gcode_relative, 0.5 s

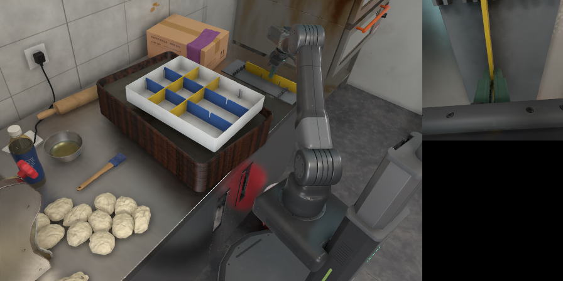R 644 -420 846, 17 5 -98, -26 96 0, 4. Base. Camera -266 757 1766, 53 -48 -69, -61 -79 8

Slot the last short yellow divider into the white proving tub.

G91 G1 X-0.6 Y0.7 Z45.4 A0.0 B0.0 C0.0 S0.0
